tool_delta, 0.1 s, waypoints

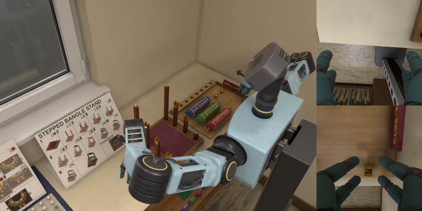R 527 1093 1348, -12 98 13, 69 -1 73, 30, tips 19 -23 131, 19 23 131, -19 23 131, -19 -23 131. L -84 918 664, 0 100 0, 65 0 76, 112, tips 19 66 131, 19 -66 131, -19 -66 131, -19 66 131. Base. Camera 1174, 0 66 75, 100 0 0

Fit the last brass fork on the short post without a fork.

R499499507501500501499t500500500i500500500m500500500r500500500 L500500500500500500500 B500501500
